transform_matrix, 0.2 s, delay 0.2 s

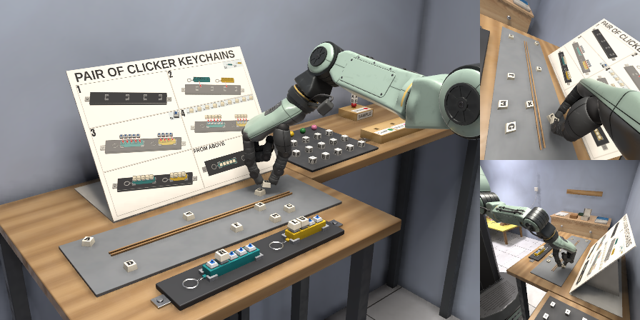R 682 92 43, -1 -1 -100, 60 80 -1, 2, tips 20 40 149, 21 69 150, 8 52 81, -13 50 72. Base. Camera -148 647 486, 80 -47 -38, -51 -86 0
matrix: -0.797 0.604 -0.006 0.682 0.604 0.797 -0.006 0.092 0.001 -0.008 -1.000 0.043; gripper: 0.002; thumb: 0.020 0.040 0.149; index: 0.021 0.069 0.150; middle: 0.008 0.052 0.081; ring: -0.013 0.050 0.072
base: 0.000 0.000 0.000

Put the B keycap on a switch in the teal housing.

matrix: -0.505 0.863 -0.015 0.650 0.863 0.505 -0.011 0.145 -0.002 -0.019 -1.000 0.047; gripper: 0.000; thumb: 0.020 0.046 0.148; index: 0.022 0.063 0.149; middle: 0.008 0.053 0.080; ring: -0.013 0.051 0.071
